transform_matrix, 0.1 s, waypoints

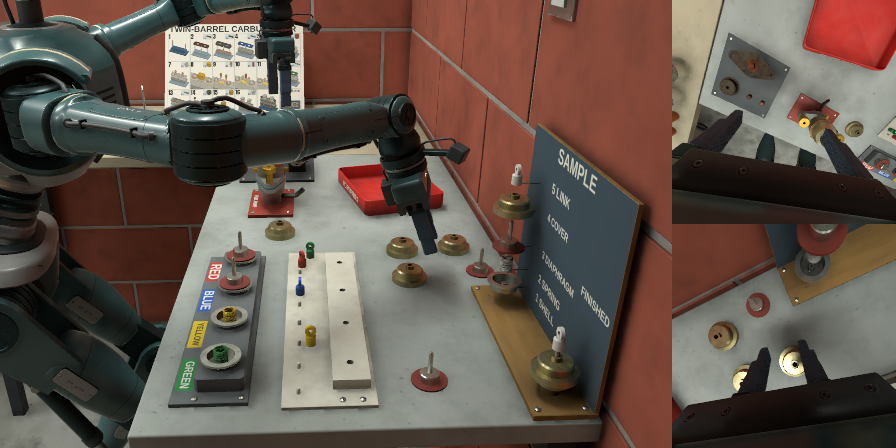R 596 -367 71, 31 -13 -94, -43 -90 -2, 39. L 466 120 205, 0 0 -100, 0 -100 0, 110. Base. Camera 186 -1189 504, 27 87 -41, 96 -29 0
right matrix: 0.848 -0.431 0.307 0.596 -0.412 -0.902 -0.128 -0.367 0.332 -0.018 -0.943 0.071; gripper: 0.039
left matrix: 1.000 0.001 0.001 0.466 0.001 -1.000 0.001 0.120 0.001 -0.001 -1.000 0.205; gripper: 0.110
base: 0.000 0.000 0.000

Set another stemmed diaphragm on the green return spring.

right matrix: 0.827 -0.430 0.364 0.651 -0.403 -0.903 -0.151 -0.370 0.393 -0.021 -0.919 0.069
left matrix: 1.000 0.001 0.000 0.465 0.001 -1.000 0.000 0.120 0.000 0.000 -1.000 0.205
